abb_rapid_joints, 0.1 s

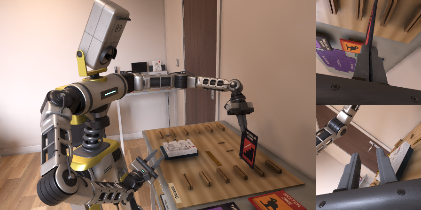R joints 50 42 -112 104 -127 -53 -145, 316 12 134, 25 91 31, 74 2 -67, 26. L joints 85 41 -87 53 -65 66 -50, 629 266 194, 27 -49 -83, 82 56 -6, 2. Torso joints 464. Base. Camera 716 -769 604, -43 86 -27, 90 43 -5
T_ROB_R: MoveAbsJ [50.1,41.7,-112.3,103.5,-127.5,-52.8,-145.0], vmax, fine, tool0;
T_ROB_R: g_MoveTo 26.2;
T_ROB_L: MoveAbsJ [85.5,41.4,-87.5,52.6,-64.7,66.5,-49.7], vmax, fine, tool0;
T_ROB_L: g_MoveTo 2.1;
Set_torso [464.4];
Set_base [0.0,0.0,0.0];

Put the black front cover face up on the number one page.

T_ROB_L: MoveAbsJ [86.6,47.0,-86.5,61.6,-61.1,74.6,-46.2], vmax, fine, tool0;
T_ROB_L: g_MoveTo 0.2;
